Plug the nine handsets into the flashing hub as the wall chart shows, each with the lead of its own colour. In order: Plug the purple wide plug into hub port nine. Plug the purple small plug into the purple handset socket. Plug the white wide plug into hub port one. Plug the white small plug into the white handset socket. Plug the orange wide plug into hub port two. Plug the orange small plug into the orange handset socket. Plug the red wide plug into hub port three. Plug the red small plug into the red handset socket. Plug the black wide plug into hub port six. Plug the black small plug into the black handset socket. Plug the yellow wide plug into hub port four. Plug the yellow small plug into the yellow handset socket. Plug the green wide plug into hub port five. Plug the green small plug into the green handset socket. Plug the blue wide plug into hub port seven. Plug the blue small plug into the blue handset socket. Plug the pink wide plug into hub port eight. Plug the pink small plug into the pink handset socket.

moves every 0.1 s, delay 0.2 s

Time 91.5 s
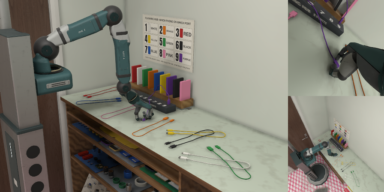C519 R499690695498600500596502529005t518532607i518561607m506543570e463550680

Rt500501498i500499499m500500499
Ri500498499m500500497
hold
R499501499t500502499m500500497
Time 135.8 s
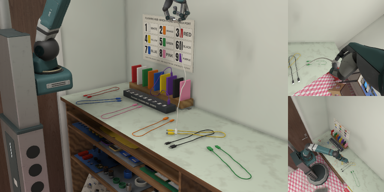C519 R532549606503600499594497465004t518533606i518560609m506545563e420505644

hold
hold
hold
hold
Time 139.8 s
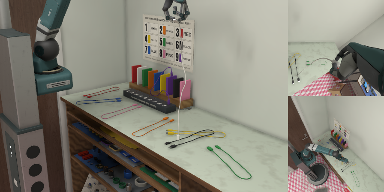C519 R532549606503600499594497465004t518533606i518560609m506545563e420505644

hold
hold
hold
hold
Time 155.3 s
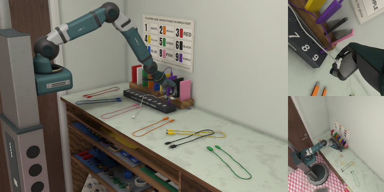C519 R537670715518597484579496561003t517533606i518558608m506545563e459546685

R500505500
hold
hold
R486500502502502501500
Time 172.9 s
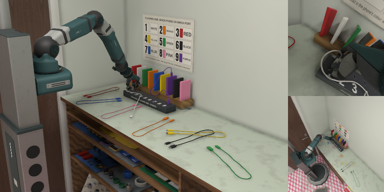C519 R480678799489597522579495562008t519530607i519562608m506545563e435559723

R503494495t499501499i499501500m500499506
R507487490499500499500i499501500m500498507
R506476490m500499507
R502467491499500499500m500500506
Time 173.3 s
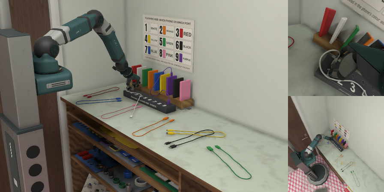C519 R481675797490597521579495562008t519530606i518563608m506544568e435556722

R500460488499501500500t499500500
R500460482
R500473468500504501500
R500488454501507501500m500500501
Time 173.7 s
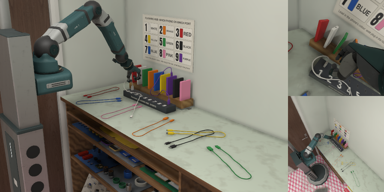C519 R482662792491597521579495561008t518530606i518564608m506543573e433546718

R500496446501508501500
R500497445500508501500
R500499444500509501500
R500501445501510501500
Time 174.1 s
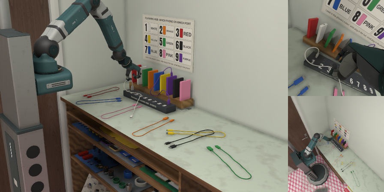C519 R482656770492597523586495552008t518530606i518564608m506543574e433531707

R501506445501510501500
R501511445500510501500
R501517447500510501500
R501521449500510501500
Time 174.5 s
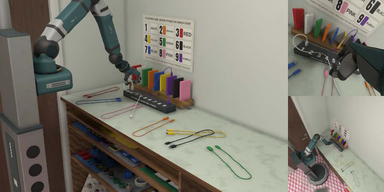C519 R482657749494596526591495540008t518530606i518564608m506543574e435527700

R501523449501511501500
R501524449501512501500
R501524449501512500500
R500523450501512500500
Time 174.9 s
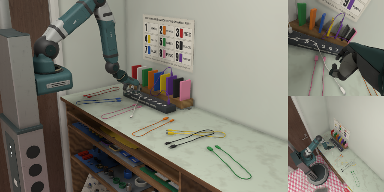C519 R482666728497596528597496525008t518530606i518564608m506543574e442530695

R500522453500512500500
R501520457500511500500
R501516464500509500500
R500512472500507500500
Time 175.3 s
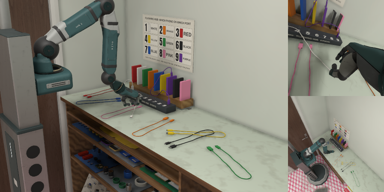C519 R482676708501596529600496508008t518530606i518564608m506543574e453538688

R500507484500504500500
hold
hold
hold
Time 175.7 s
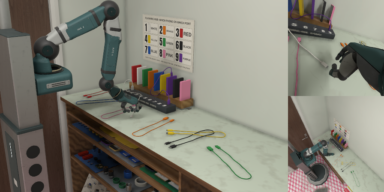C519 R482680699504595530600496499008t517530606i518564608m506543574e459544683

hold
hold
R501500499
hold
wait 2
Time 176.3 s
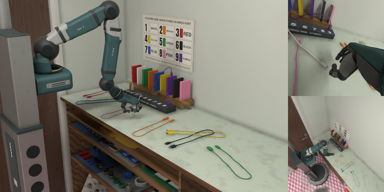C519 R483680698504596529600496499008t517530606i518564608m506543574e459544682

R499507510500498502500
R498514520500496504500
R498517522500496504500
R499515518500497503500
R499513511
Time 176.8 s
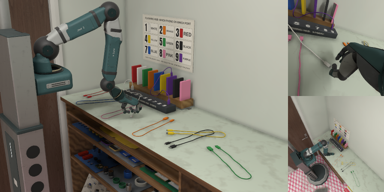C519 R482683702500596529600499502008t517530606i518564608m506543574e459546685

R499510506500499501500
R499509503
R500508501
hold
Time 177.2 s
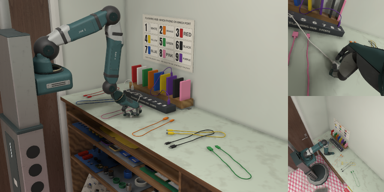C519 R482689708496596529600502505008t517530606i518564608m506543574e459551689

hold
Rt500505500i500496501
hold
hold
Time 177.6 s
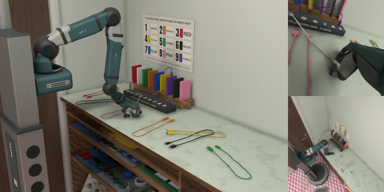C519 R482690708497596529600502505008t518530606i518563607m506543574e460552690

Ri501496500
Rt500498500i500499500
Rt500500499i500498499m500500498
Ri500498499m500500497
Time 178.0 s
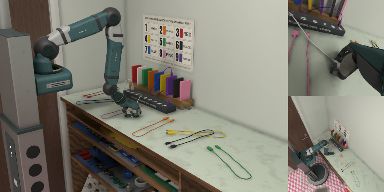C519 R482690708497596529600502505002t518534606i518560607m506543574e460552690

Rt500502499i500497499
R499502500498497500500m500500497
R499502500494492499500m500500497
R499501500491488498500t500502500i500498500m500500497
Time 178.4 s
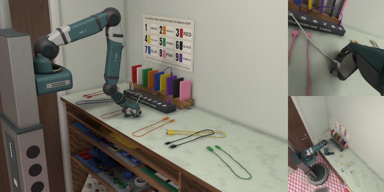C519 R482690708497596529600502505002t518534605i518559606m507543571e460552690

R499501500490486498500m500500497
R499501501490486498500m500500497
R500500501490486498500
R500500501490486498500i501497500m500501497
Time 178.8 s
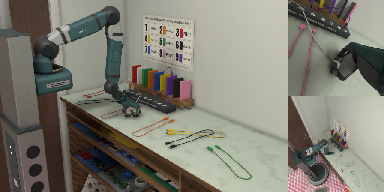C519 R482690707496599514597500525002t518534605i518559607m507544567e459550690

R500500501490486498500
R499500501493489498500i500497500
R499499500496494499500t500503499
Ri500497499
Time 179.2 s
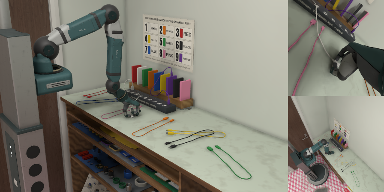C519 R482690707498600501591502541002t518534606i519558607m507545565e458549691

R500498500
Rt500502499i500498499m500500501
Rm500499502
R500498500m500499503
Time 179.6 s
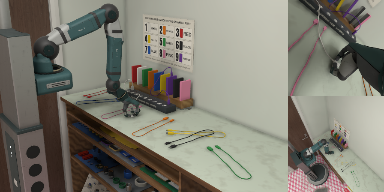C519 R482690707498600499590502544002t518534606i518558608m507545564e457548691

R500496500
R500496500
hold
hold
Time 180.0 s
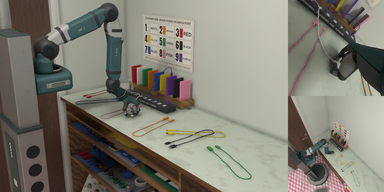C519 R482688707498600499590502544002t518534606i518558608m507544567e457547691

hold
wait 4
R501486500
R503473501
R509468501499499499500
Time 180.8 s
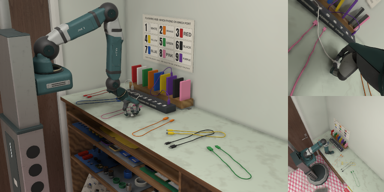C519 R482686707498600499590502544002t518534606i518558608m507544567e456545690

R517470502499498498500
R523473504498498498500
R526475505498497498500
R527476504498497497500
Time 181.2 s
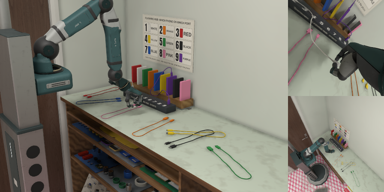C519 R487675708500600498589501546002t518534606i518558608m507544567e451536687

R527476504498497497500
R527476504498498497500
R527476504498498497500
R528478504497497497500
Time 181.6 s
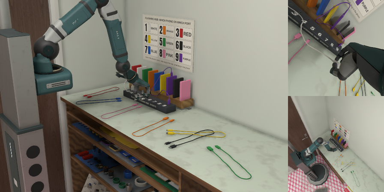C519 R499664710504600494587499549002t518534606i518558608m507544567e447529684

R530481504497497497500
R532486505497497497500
R534490505497496497500
R534495505497496496500
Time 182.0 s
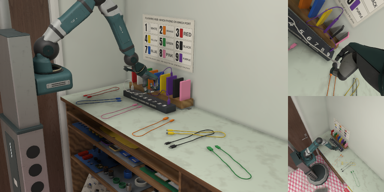C519 R513655712509599491584497554002t518534606i518558608m507544567e446526681

R534500505497496496500
R534505505497496496500
R532511505497496496500t500502500
R525520504498497497500
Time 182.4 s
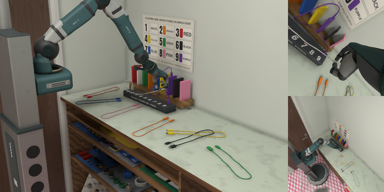C519 R526654714514598487581496558002t518534606i518558608m507544567e449530682

R518528503498498498500t501503499i501497498
R510533502m500501499
R503534500t501504498i501496498m500501498
R500530500
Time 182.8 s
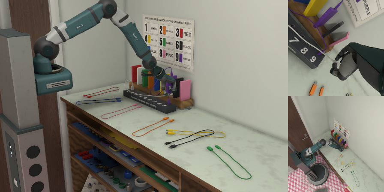C519 R536664716518597484579496562002t518534606i519558607m507544567e456541684

R500524500t500503499i500497499m500500498
R499514500t500502499i500498499m500499500
Rm500500501
Rm500500502
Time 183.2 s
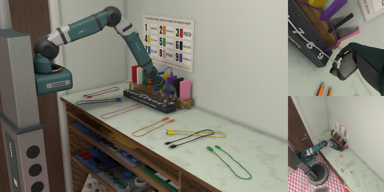C519 R537676716518597484579496562002t518534606i519558608m507544565e461551685

R500500500m500500502
R500502500
R500507500
R500512500
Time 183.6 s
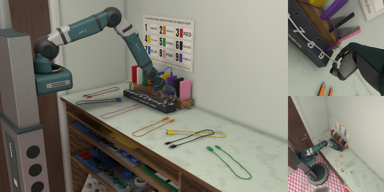C519 R537676716518597484579495562002t518534606i518558608m507544567e461552686

R500513500
R500512500
R500511500
R500510500
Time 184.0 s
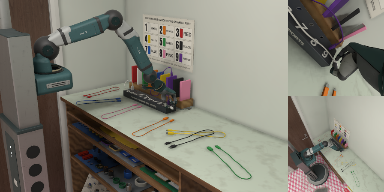C519 R537681716518597484579495562002t518534606i518558607m507544567e462555686

R500507500
R500501500
R500492499
R501485499
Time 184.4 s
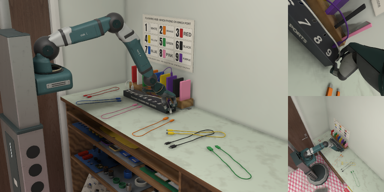C519 R537684716518597484579495562001t518535606i518558607m507544567e463558686

R501480500m500500501
R500480500
R500487500
hold
